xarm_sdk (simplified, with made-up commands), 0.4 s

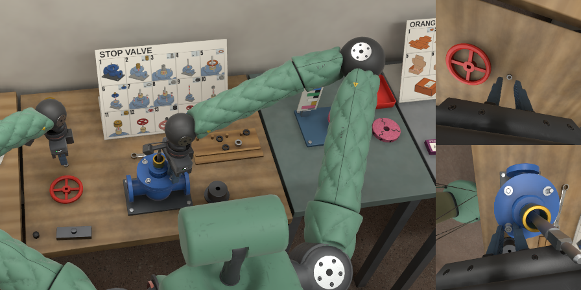R 539 -13 926, -1 6 -100, 99 14 0, 20. L 747 281 832, 0 -7 -100, 100 -6 0, 25. Base. Camera -459 309 2437, 56 -25 -79, -29 -95 10
right.set_servo_cartesian([539.4, -12.8, 925.7, 179.9, -3.8, 98.1])
right.set_gripper_position(155)
left.set_servo_cartesian([747.1, 280.9, 831.7, -180.0, 4.1, 86.8])
left.set_gripper_position(193)
base.move(0.0, 0.0, 0.0)

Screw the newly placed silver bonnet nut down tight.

right.set_servo_cartesian([539.8, -12.8, 926.1, 179.8, -4.1, 93.0])
right.set_gripper_position(70)
left.set_servo_cartesian([747.1, 280.8, 831.7, -180.0, 4.1, 86.8])
base.move(0.1, 0.0, 0.0)
